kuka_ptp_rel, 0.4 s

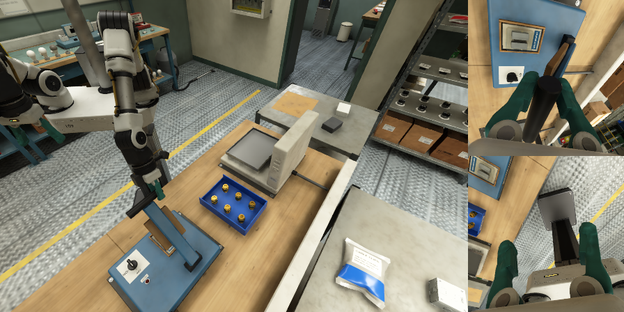R joints 18 41 73 76 141 -90 -129, 464 26 1360, 0 0 -100, 0 -100 0, 72. L joints 18 30 11 108 145 -23 155, 525 276 1154, 35 19 -92, 65 65 38, 17. Torso joints 877. Camera 938 459 1727, -69 10 -72, 13 99 1

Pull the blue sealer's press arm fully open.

R: PTP_REL {A1 -0.06, A2 0.09, A3 -0.06, A4 -0.15, A5 -0.04, A6 -0.05, A7 -0.07}
L: PTP_REL {A1 9.48, A2 5.48, A3 5.91, A4 -15.92, A5 3.52, A6 -4.17, A7 -13.11}
L: GRIP(10.1)
